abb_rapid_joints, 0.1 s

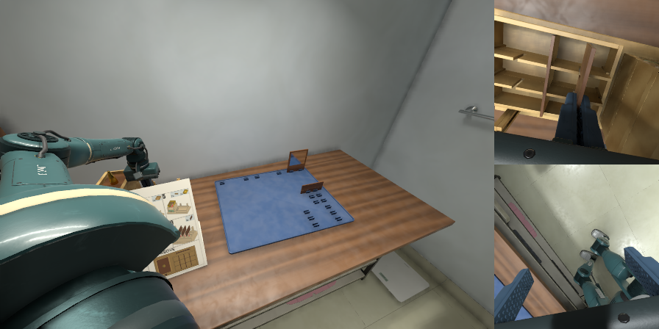R joints -19 130 36 113 -51 85 90, 370 -278 420, -1 -1 -100, -76 -65 1, 110. L joints 65 92 -96 57 -72 65 13, 264 726 117, 0 0 -100, -78 62 0, 3. Torso joints 456. Base. Head 40 34. Camera 97 57 623, 63 53 -56, 64 -77 0
T_ROB_R: MoveAbsJ [-19.0,129.9,35.8,113.1,-51.5,85.4,90.3], vmax, fine, tool0;
T_ROB_R: g_MoveTo 110.0;
T_ROB_L: MoveAbsJ [65.3,91.5,-95.6,57.2,-71.9,65.0,13.3], vmax, fine, tool0;
T_ROB_L: g_MoveTo 2.9;
Set_torso [456.1];
Set_base [0.0,0.0,0.0];
Set_head [40.0,34.0];

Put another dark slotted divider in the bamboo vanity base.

T_ROB_L: MoveAbsJ [64.7,91.0,-96.0,56.6,-71.1,64.3,13.0], vmax, fine, tool0;
T_ROB_L: g_MoveTo 0.0;
Set_base [0.1,-0.1,0.0];
